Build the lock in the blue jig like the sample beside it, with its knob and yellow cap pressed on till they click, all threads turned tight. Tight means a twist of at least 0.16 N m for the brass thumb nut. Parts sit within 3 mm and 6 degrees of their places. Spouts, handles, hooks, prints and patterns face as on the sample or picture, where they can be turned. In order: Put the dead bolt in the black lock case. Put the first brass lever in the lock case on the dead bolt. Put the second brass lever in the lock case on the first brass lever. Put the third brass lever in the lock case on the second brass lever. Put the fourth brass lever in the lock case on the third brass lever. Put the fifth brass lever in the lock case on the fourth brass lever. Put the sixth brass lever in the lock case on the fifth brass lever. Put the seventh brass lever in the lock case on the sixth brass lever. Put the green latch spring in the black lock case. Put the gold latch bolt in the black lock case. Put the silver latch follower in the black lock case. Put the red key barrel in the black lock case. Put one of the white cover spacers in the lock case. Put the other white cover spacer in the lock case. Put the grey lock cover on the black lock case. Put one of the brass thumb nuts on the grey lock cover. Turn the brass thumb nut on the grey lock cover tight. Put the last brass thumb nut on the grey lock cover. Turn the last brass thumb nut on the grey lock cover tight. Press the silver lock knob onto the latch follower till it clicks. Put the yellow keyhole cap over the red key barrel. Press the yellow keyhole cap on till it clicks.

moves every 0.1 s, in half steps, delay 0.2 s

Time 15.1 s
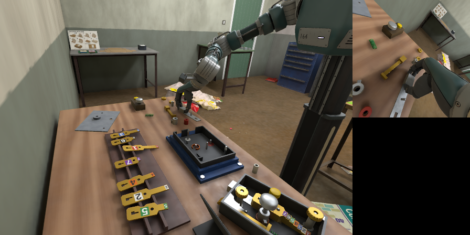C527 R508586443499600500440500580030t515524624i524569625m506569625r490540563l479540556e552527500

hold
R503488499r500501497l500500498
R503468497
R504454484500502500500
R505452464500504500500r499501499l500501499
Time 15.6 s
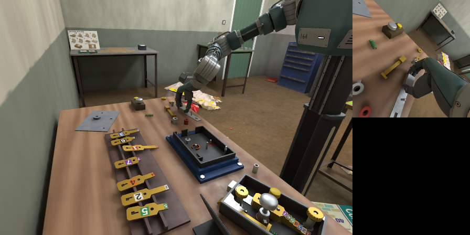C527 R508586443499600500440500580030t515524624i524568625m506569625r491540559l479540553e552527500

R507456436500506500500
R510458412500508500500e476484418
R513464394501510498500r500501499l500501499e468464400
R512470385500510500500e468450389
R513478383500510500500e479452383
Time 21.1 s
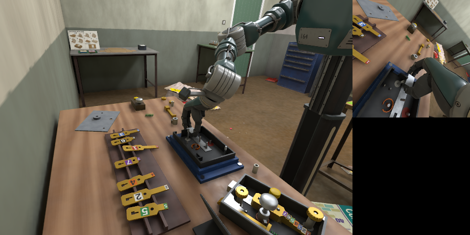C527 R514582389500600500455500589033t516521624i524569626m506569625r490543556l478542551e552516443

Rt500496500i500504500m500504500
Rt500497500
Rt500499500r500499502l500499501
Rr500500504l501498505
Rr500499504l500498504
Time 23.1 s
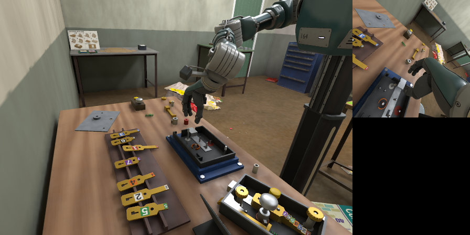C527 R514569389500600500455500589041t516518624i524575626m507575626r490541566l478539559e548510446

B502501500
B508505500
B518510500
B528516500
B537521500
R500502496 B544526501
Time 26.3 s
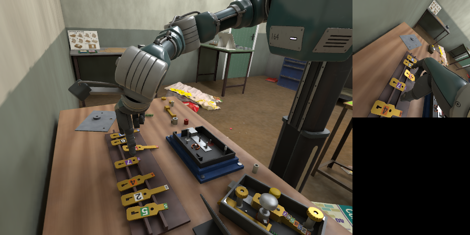C527 R469569350500600500455500589060t515498625i518599626m505548597r490541566l478539559e503510407

hold
R502490501t500509501i500495501
R502476501t500515502i500489502
R503468503t500516498i499488501e490474505
R506472507499500504500t500514492i500487496e487472512
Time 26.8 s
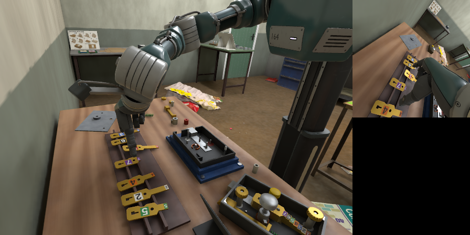C527 R469569350500600500455500589069t515490623i516605624m506544575r490541566l478539559e503509407

R507490516496500505500t500512485i500488490e486486525
R511514528495500509500t501510485i501487484e488508538
R512534541493500512500t501510489i501489486
R515548551491498518500t501511495i501490492
R516550553491498518500t500503500i499501501
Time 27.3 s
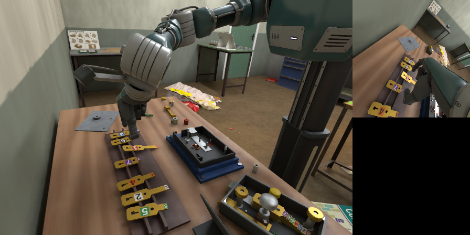C527 R470564352497600498455500589037t515512614i516585619m506544575r490541566l478539559e500506412

R518548548492498516500t500505499i500495498m500500498r500500499l501500499
R514544535493500512500t500501500i500495499m500500499r500499500l501500500
R509548521495500509500i501495498
R503542508t500501500i500498500m500500501r500500501l500500501
R502530501t500498500i500499500
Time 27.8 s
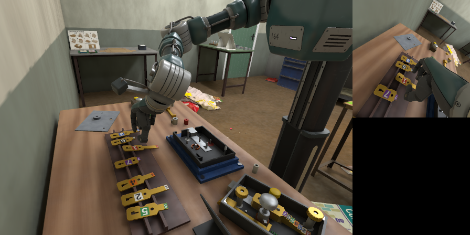C527 R473577365482598490453500588021t516522607i517573608m506544573r490540565l479539559e499514427

R503516499t500503498i501494498m500500499r500501499l500500499
Rt500501500i500499500m501500500r499500500l501500500
Rt500503499i500497499r500500499l500500499
Rt501500501i500503501m500500501r500500501l500500501
hold
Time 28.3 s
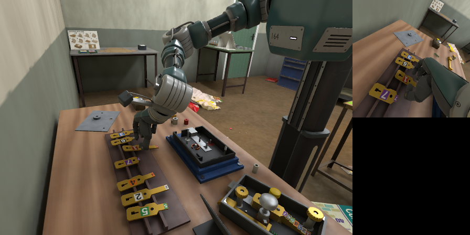C527 R473584366481597489453501588016t516524606i517567607m506544573r490541566l479539559e500518428

hold
R503512499
R504524500
R504528500
R504520500
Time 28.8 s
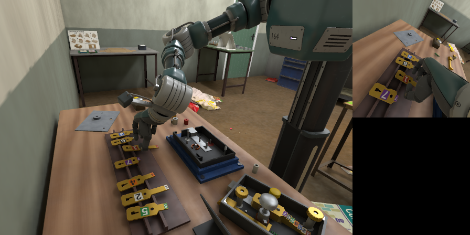C527 R473585366481597489453501588018t517524607i517570608m506544574r490541566l479539560e501518428

R502512501
hold
hold
hold
R503498499
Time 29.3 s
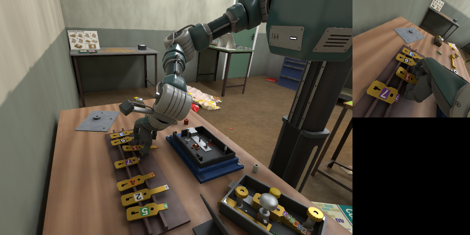C527 R473589366481597489453501588018t517524607i517570608m506544574r490541566l479539560e502520427

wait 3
Rt500503500i500497500
Rt500505500i500495500
hold
Ri500495500
Rt500499499i500499499
Rt500501498i501496498m500500498r500500498l500500498
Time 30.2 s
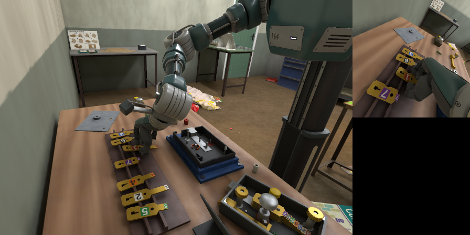C527 R473589366481597489453501588012t517527607i517566608m506544574r490541566l479539560e502520427

Rt500502498m500500497r500500497
Rt500504499m500500497l501500497
Ri500496499m500500497r500500497
Rm500500497r500500497l501500498
Rm500500497l500501498
Rr500501498
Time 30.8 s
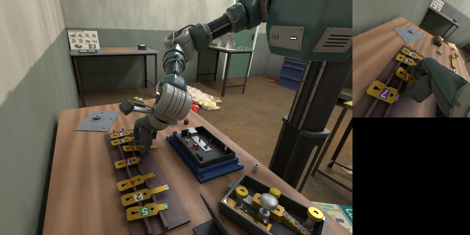C527 R473589366481597489453501588012t517527606i517566607m506544570r490540563l479539557e502520427

hold
hold
R503502499
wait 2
R503494499
R503484499
R501474498
R503470499
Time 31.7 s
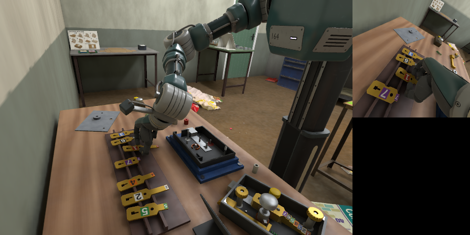C527 R473588366481597489453501588012t517527607i517566608m506544568r490541561l479540555e502520427

R503474499t501504498i501495498m500500499r499500499l500500499
R503480499t501506498i501494498m500501498r499501498l500501498
R503488499
Rt501507497i501493497m500500497r500501498l500501498
R503498499
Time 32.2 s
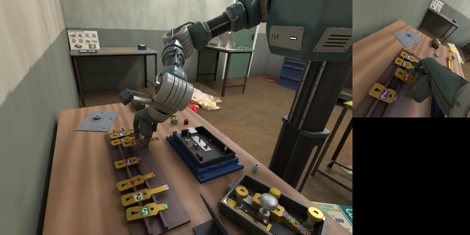C527 R473582366481597489453501588012t517527607i518565608m506544567r490542559l478541554e501518428

Ri501493497m500500497r500501498l500500498
hold
Re504510500
Re514532503
R503500499e524550505
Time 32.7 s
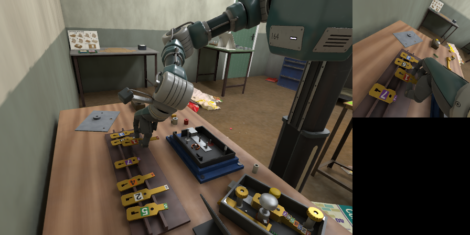C527 R473582366481597489453501588012t518527607i517565607m506544563r490543557l478541551e500518428

Re531558503
Re534556500
Re532548500
hold
hold
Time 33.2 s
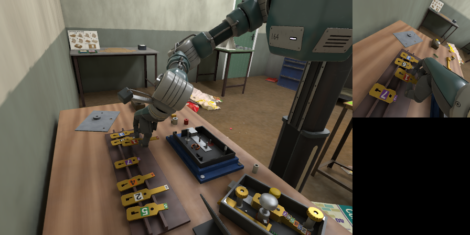C527 R473582366481598489453501589012t518527607i517565607m506544563r490543557l478541551e506529430

R503498499501500503500
hold
hold
R504490500500494500500
R506482500500486500500
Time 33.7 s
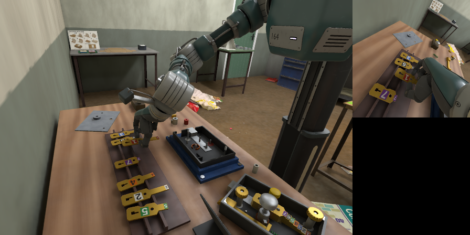C527 R473582366480597489453500589012t518527607i517565607m506544563r490543557l478541551e509532429

R512482502501470498500
R516490502501456498500
R521494502501444498500
R525494503503438499500
R525494501503434497500e483474560
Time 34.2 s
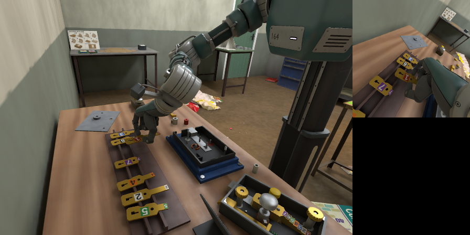C527 R476579366484598486434500575012t518527607i517565607m506544563r490543557l478541551e507531435

R525496501503434497500e483468560
R525494501503434499500e488468560
R525494501503434499500e492470559
R526494499503434499500e493468557
R526496499503434499500e494466555
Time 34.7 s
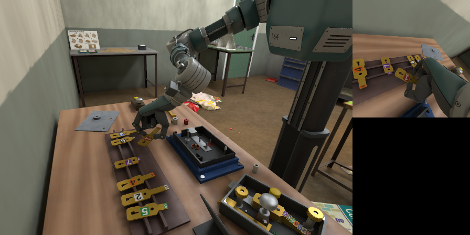C527 R482578367495598482404500528012t518527607i517565607m506544563r490543557l478541551e503524450

R526494499502434501500e494464554
R524494499502434501500e496462550
R526494499502434501500e497462546
R526494499502434501500e498460540
R526494499502434501500e495456535
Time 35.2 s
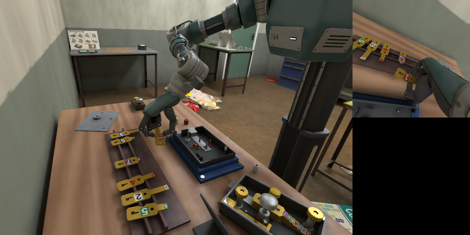C527 R488577367504599485404500470012t518527607i517565607m506544563r490543557l478541551e502516463

R526494499502434501500e494456526
R526494499501434503500e491450518
R526494499501432503500
R527494497501432503500
R527496497501434503500
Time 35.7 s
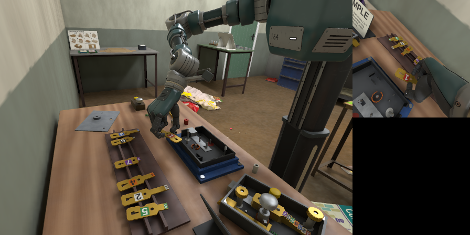C527 R494576367509599491436499423012t518527607i517565607m506544563r490543557l478541551e500505470

R529496498499434502500e476412463
R527496497499436502500t500508496i501493498m500501500r500500499l500501500e473396442
R520496497501442503500
R518500498501450503500e494486476
R520500499501450503500e505552519
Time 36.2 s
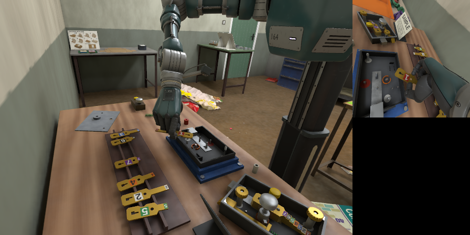C527 R501575368511599498488499401013t517527607i517565608m506545563r490543556l478542551e495486464

R531500503500444500500
R530496501497436501500
R531500497499432502500
R529500496499430502500
R529500498499432504500e496524466
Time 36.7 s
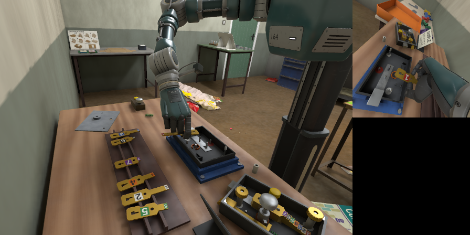C527 R506575368509600503535499406013t517528607i517566608m506545563r490543556l478542551e495491462

R528500500497432503500e494516459
R528500500497432503500e494512455
R529498498497434501500e495512451
R529498498499434502500
R528500500499434502500
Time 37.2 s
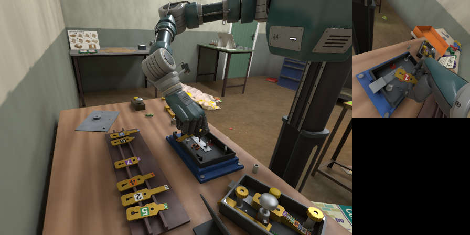C527 R512575368504600505582500442013t517528607i517566608m506545563r490543556l478542551e494498453

R530500501497432501500
R528500500497432501500e498500444
R528500500497434501500e499494442
R526500499497436501500e501494442
R525498501497438501500
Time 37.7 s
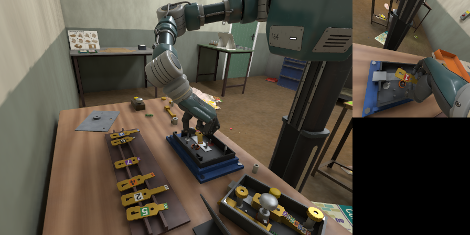C527 R519575368500600504600500497013t517528607i517566608m506545563r490543556l478542551e494500441

R523500500498446499500
R519510501500458500500
R513520501500472500500
R506522500
R504518500500496500500
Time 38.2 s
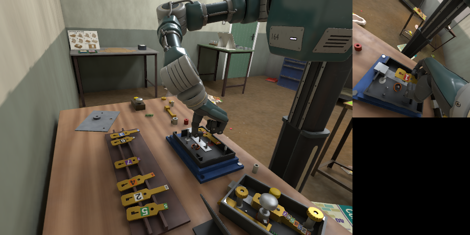C527 R524577369499600502591501542013t517528607i517566608m506545563r490543556l478542551e494499429

R503510499
R503504499
hold
hold
hold
R505502498507500505500
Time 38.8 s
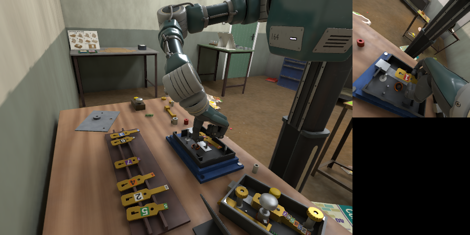C527 R524580369499600502589500545013t517528607i517566608m506545563r490543556l478542551e495502427

R506506496514500508500e505492465
R506508496512500507500
R503506497
R504508501
R502510501t502507497
R502510501
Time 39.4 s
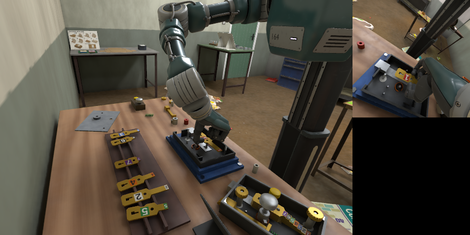C527 R525581368495600508589501545013t517528607i517566608m506545563r490543556l478542551e496501422

R503506499
hold
hold
hold
hold
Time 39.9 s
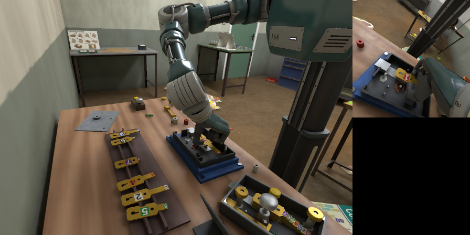C527 R525583368495600508589501545013t518528607i517566608m506545563r490543556l478542551e496502422

hold
R501502498501500496500
R501504498502500494500
R501504498503500493500
R501502498503500493500
R501504498505500493500
R500504500505500493500
R501504498503500493500
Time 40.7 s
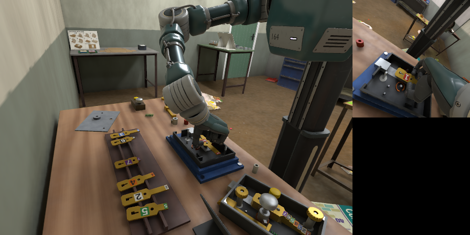C527 R525584368500600510589496545013t518528607i517566608m506545563r490543556l478542551e497504421

R501502498503500493500
R501504498503500493500
R501504498503500493500
R501504498505500493500
R501504498505500493500t500507497i501492496
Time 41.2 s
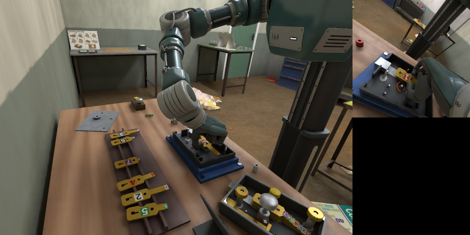C527 R525585368506599513589488545013t518528607i517566608m506545563r490543556l478542551e498507420

R500504500503500493500
R500504500503500493500
R500502500502500494500
R503502499
hold
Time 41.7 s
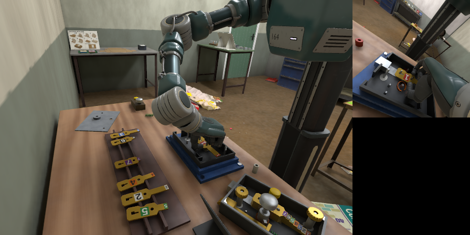C527 R525586369513598516588481544013t517528607i517566608m506545563r490543556l478542551e499509419

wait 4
Rt501504499i501496499
Rt500501500i500499500
Rt500499500i500501500
Rt500498500i500502500
Rt500497500i500503500
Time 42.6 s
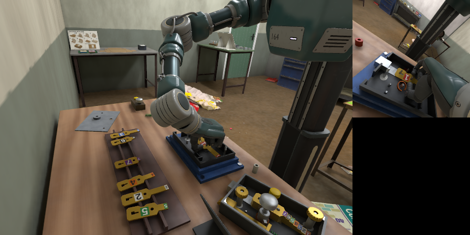C527 R525586368514598516587480544013t518527607i517566608m506545563r490543556l478542551e499510418

Rt499496500i499505500m500499502r500499501l500499501
Rm500499505r500498504l500500503
Rm500499505
Ri500503500r500499504l500500501
Rl500499501
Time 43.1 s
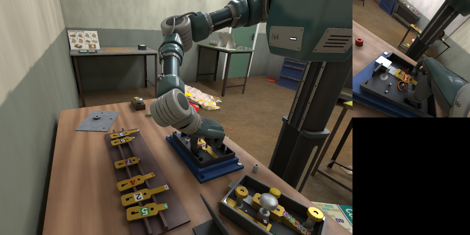C527 R525586368514598516587480544018t517523607i517569608m506544565r490542557l477541552e499510418

Ri499503500
hold
Ri499503500l501500501
hold
Rl501499501
R502498501t501503500i500499501m500499506r500499505l501498505
R502480501t501505500i500496501
R501462498500502500500r500500504
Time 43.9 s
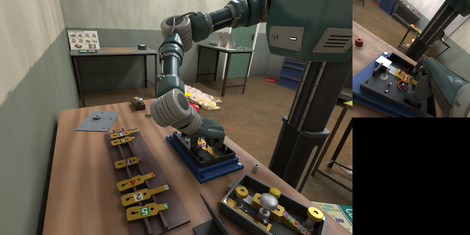C527 R525586368514598516587480544020t516523607i517572607m506544568r490541561l478541555e499510418

R494454487499512502500i501495500
R488460476499522502500i501496500
R486472471499528504500t500501500
R486484471497526503500t500502500i500498500
R490492477497522501500t500500499i500497499r500500499l500500499
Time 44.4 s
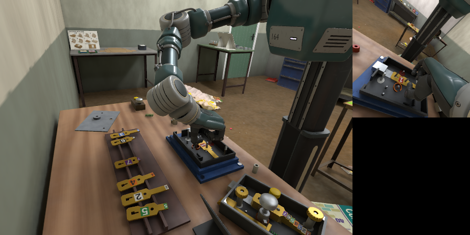C527 R524578366515598515591481538012t517528607i518566608m506543574r490540566l479539560e498506420

R491496479497520501500i500499500r500500499l501500500
R487498473499526504500t500500499i500498499l500500499
R481498461498538506500t500501500i500501500r500500501l500500501
R473496447497552507500
R469498437497560507500e499498508
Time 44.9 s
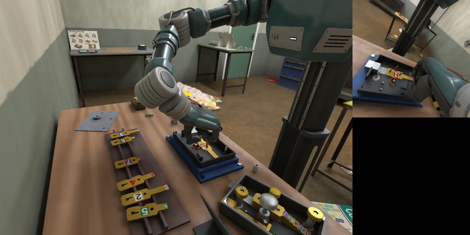C527 R520576360515598510597483518010t517529606i518564608m506543574r490540566l479539559e497506422

R466498431497564507500e499496504
R466498431498566510500l500500499e498496506
R466498431498566510500r500500499e498496506
R466498431498566510500e497492497
R467500429501566509500
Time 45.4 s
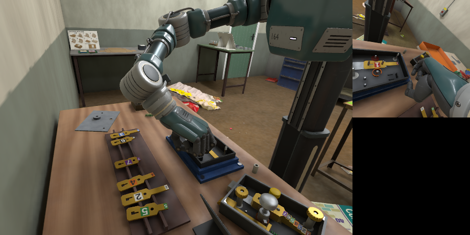C527 R513575346513599502596488474009t517530606i518564608m506543574r490540567l479539560e497506423

R468502428501568509500
R468504428503566510500
R469504430503564510500
R471504437503558508500
R477506448502548505500e508498469
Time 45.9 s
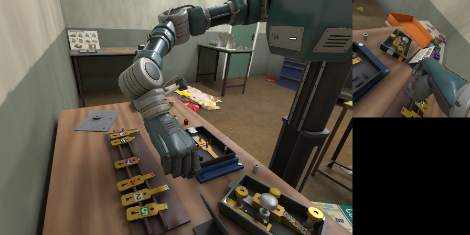C527 R503576328505600498567495426009t517530606i518564608m506543574r490540566l478539559e497504421

R486520465502532505500e512522479
R493532480500520504500e514540491
R500534494e513540494
R501522498e510530497
R502512501e506518500
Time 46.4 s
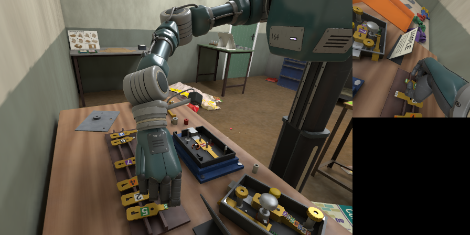C527 R497580315500600500531500405009t517530606i518564608m506543574r490540566l478539559e499505414

R502504501500500500500
hold
hold
hold
R504510500
R504520500e510524495
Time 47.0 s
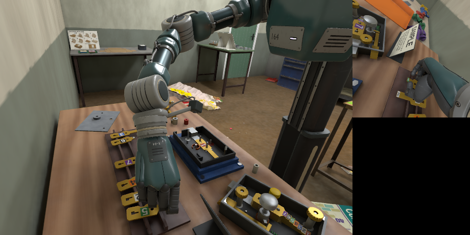C527 R496583315500600500530500404009t517530606i518564608m506543574r490540566l478539559e500509414

R504524500e512530496
R504518500e511526500
R502510501e506516500
hold
hold
